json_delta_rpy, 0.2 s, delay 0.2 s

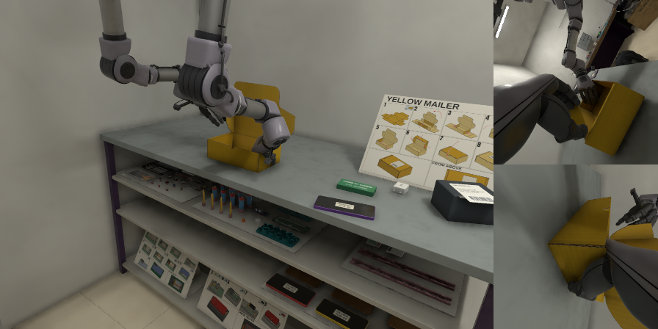R 405 -114 19, 71 -5 -71, 4 100 -3, 6, tips 14 35 124, 21 56 122, 5 57 124, -12 57 122, -30 57 109. L 402 129 129, 30 -57 -77, 35 81 -46, 39, tips 15 -20 124, 23 -74 125, 5 -74 125, -13 -73 122, -34 -75 109. Base. Camera -542 -696 406, 76 55 -34, 60 -80 3

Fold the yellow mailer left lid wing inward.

{"right": {"grip": 0.00}, "left": {"position": {"x": 8.3, "y": -19.4, "z": -0.3}, "middle": {"middle_x": 0.0, "middle_y": 1.6, "middle_z": -0.1}}}
